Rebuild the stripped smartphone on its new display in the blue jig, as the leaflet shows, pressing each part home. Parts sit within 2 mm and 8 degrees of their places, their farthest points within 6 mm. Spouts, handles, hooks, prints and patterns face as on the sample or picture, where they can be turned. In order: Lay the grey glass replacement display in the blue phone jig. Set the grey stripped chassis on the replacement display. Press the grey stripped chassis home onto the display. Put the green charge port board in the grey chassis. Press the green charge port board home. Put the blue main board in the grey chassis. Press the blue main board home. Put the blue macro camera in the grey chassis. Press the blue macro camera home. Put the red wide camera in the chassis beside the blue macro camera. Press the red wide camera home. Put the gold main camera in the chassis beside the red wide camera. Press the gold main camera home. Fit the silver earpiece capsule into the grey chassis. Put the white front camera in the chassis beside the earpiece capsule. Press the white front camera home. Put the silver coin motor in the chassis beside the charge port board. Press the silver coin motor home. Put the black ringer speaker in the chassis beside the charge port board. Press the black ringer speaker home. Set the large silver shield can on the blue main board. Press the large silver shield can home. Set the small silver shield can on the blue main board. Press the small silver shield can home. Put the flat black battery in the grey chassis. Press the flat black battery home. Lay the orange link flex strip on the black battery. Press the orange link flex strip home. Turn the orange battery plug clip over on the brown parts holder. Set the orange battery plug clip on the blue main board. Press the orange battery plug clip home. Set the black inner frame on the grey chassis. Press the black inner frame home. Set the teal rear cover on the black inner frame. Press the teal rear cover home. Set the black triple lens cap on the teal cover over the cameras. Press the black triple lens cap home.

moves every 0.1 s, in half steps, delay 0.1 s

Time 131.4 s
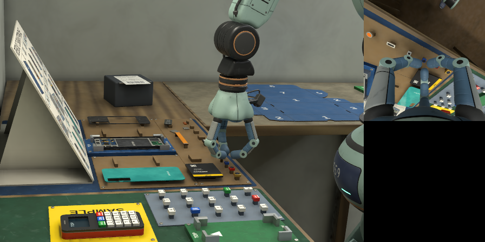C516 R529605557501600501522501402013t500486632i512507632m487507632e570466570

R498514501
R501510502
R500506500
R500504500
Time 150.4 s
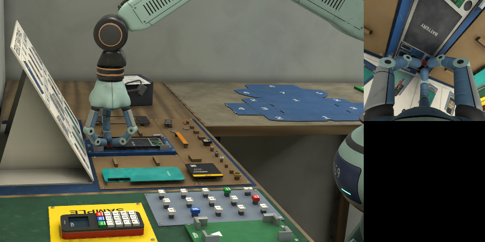C516 R464606574501600500523500403018t500483633i515508633m486508633e539499578

R511480510506500494500t500480513i519511512m481511512
R520482520510500489500
R531482530514500484500
R528490529515500486500
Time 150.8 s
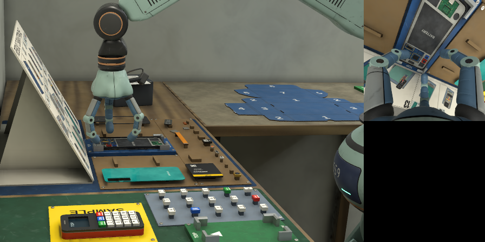C516 R468599577507600505523504403073t500456646i539522646m461522646e541496578

R522498524511500488500
R513500513t500499499
R505500504t500499500
hold
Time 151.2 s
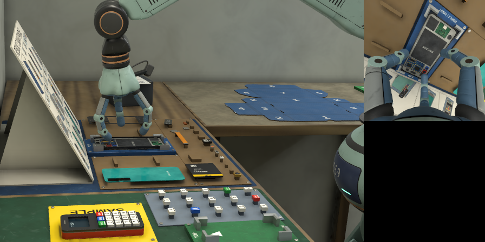C516 R472598581514598512524508403074t500455646i539523646m461523647e541496579

hold
hold
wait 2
R500504500502500499500
R500510500502502499500
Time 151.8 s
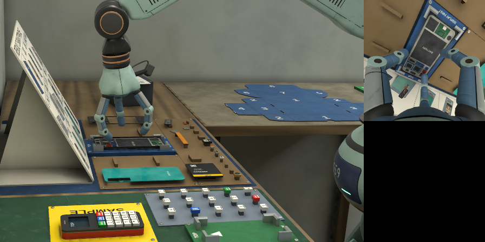C516 R472599581514598512524508403075t500455647i539523646m461523647e541497578

R499510498
R499508498
R500508500
R501510502
